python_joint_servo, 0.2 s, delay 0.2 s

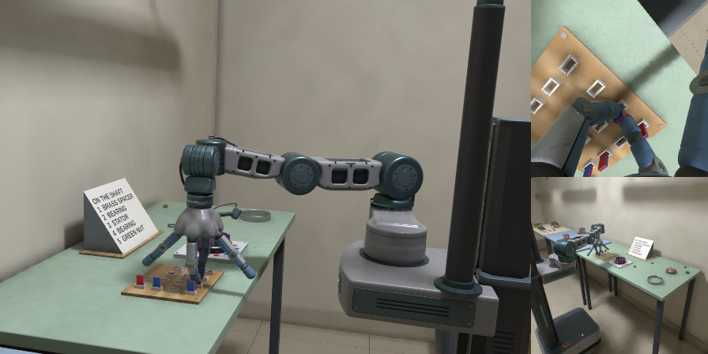R joints 86 -113 82 8 -66 90 1, 493 124 39, 0 0 -100, -3 100 0, 4, tips 0 -11 158, 124 0 138, 0 12 158, -124 0 138. Torso joints 570. Base. Camera 106 1176 456, 22 -96 -16, -97 -23 5
arm.servo_j([1.504, -1.972, 1.425, 0.141, -1.157, 1.573, 0.023])
arm.gripper.move(0.004)
arm.move_thumb(0.000, -0.011, 0.158)
arm.move_index(0.124, 0.000, 0.138)
arm.move_middle(0.000, 0.012, 0.158)
arm.move_ring(-0.124, 0.000, 0.138)
torso.move(0.570)
base.move(0.000, 0.000, 0.000)

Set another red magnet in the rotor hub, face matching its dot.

arm.servo_j([1.502, -1.966, 1.367, 0.199, -1.160, 1.573, 0.018])
arm.gripper.move(0.000)
arm.move_thumb(0.000, -0.004, 0.155)
arm.move_index(0.118, 0.000, 0.143)
arm.move_middle(0.000, 0.003, 0.153)
arm.move_ring(-0.119, 0.000, 0.143)
